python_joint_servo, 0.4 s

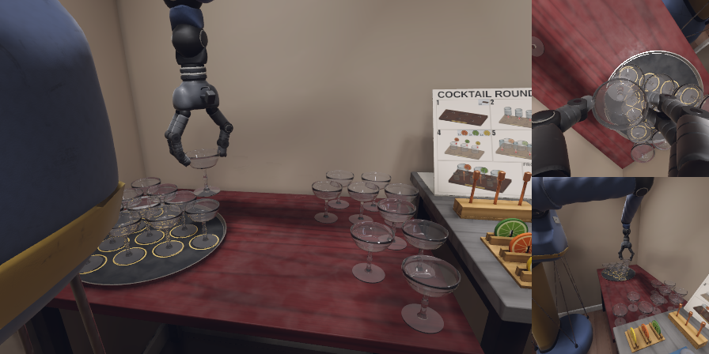R joints 100 19 -111 105 -71 4 40, 701 6 242, 0 -1 -100, -71 71 0, 80, tips 0 -54 177, 15 49 178, -15 49 178. Torso joints 801. Camera -13 -315 446, 92 20 -34, 21 -98 -3
arm.servo_j([1.741, 0.328, -1.943, 1.833, -1.235, 0.072, 0.705])
arm.gripper.move(0.080)
arm.move_thumb(0.000, -0.054, 0.177)
arm.move_index(0.015, 0.049, 0.178)
arm.move_middle(-0.015, 0.049, 0.178)
torso.move(0.801)

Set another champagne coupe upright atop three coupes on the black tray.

arm.servo_j([1.769, 0.152, -1.968, 1.678, -1.193, 0.148, 0.733])
arm.gripper.move(0.065)
arm.move_thumb(0.000, -0.044, 0.176)
arm.move_index(0.015, 0.040, 0.177)
arm.move_middle(-0.015, 0.040, 0.177)
torso.move(0.802)
